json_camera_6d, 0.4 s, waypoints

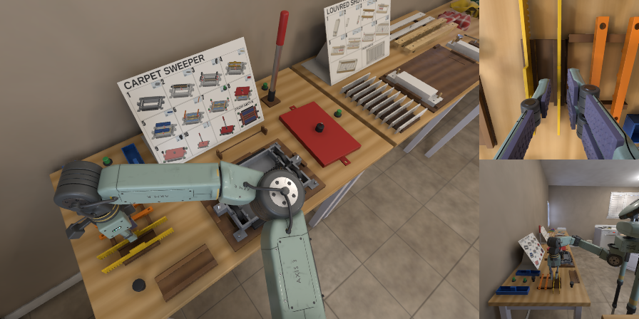R -286 187 637, -2 57 82, -58 -68 45, 19. Base. Camera 694, 2 -57 -82
{"arm": {"position": [-0.286, 0.187, 0.637], "rotation": [-0.814, 0.466, -0.348, -0.581, -0.676, 0.454], "gripper": 0.019}, "base": [0.000, 0.000, 0.000]}

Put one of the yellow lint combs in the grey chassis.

{"arm": {"position": [-0.286, 0.192, 0.644], "rotation": [-0.814, 0.465, -0.348, -0.580, -0.676, 0.454], "gripper": 0.019}, "base": [0.000, 0.000, 0.000]}
